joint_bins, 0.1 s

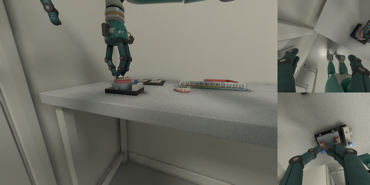R joints 127 35 -76 78 102 -94 -157, 528 30 71, 0 1 -100, -66 -75 0, 14, tips 0 -16 146, 12 14 146, -12 15 146. L joints 162 -17 110 106 61 100 -146, 452 231 192, 0 0 -100, 0 -100 0, 126, tips 0 75 145, 12 -74 147, -12 -74 147. Torso joints 366. Base. Camera 186 -10 78, 96 -10 -24, -11 -99 0

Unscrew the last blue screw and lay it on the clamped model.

129 129 127 129 128 128 168 28 128 128 128 128 128 128 128 128 128 128 128 128 128 128 128 128 255 128 128 128 128 128 128 128 128 128 128 128 128 128
